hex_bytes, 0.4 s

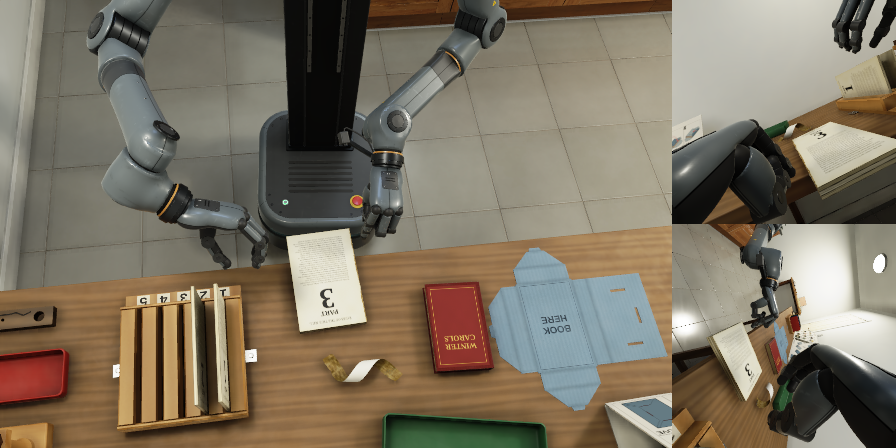R -115 940 362, 28 79 -55, 95 -16 25, 35, tips 17 21 123, 26 73 124, 6 73 124, -15 74 121. L 120 1076 470, -20 83 -51, -17 49 86, 0, tips 24 -43 81, 23 -47 124, 6 -44 75, -13 -40 67. Base. Camera 1975, 5 91 41, 100 -5 0

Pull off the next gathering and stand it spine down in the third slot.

96FA148317E387288BA15800800800800800800800800800800800800800800800800800800FFF800800800800800800800800800800800800800800800
